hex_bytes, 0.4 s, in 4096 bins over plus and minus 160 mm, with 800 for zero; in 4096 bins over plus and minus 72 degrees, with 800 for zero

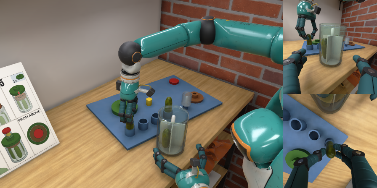R -30 521 693, -1 100 0, -31 0 -95, 18, tips 0 -17 146, 12 16 147, -12 19 147. L 123 547 555, -22 3 98, 98 -1 22, 122, tips 0 70 145, 12 -69 147, -12 -69 147. Base. Camera 609, 1 53 85, 100 -2 0

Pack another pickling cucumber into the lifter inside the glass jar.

8498105228067FE7D6F9A800800800800800800800800800800800800800800800093800800800800800800800800800800800800
